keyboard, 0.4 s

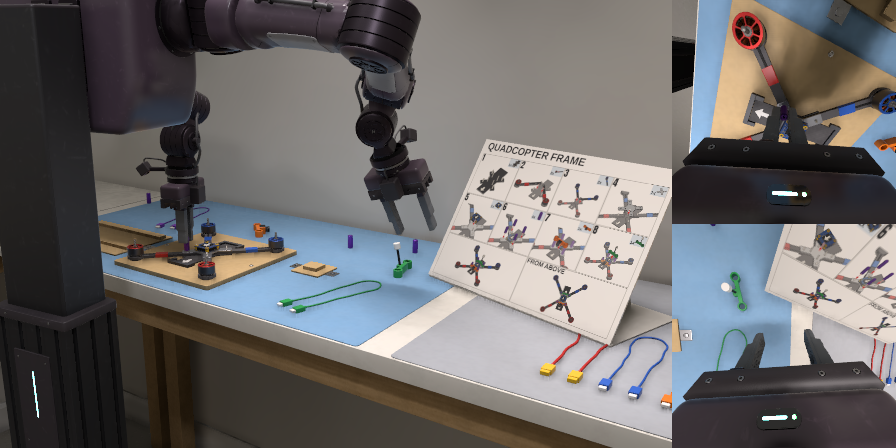R 145 361 1312, 36 92 15, 84 -25 -48, 57. L -325 439 1509, -1 100 0, 30 0 95, 11. Base. Camera 494, 0 26 96, 100 1 0

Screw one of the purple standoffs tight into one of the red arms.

L> e12 x10
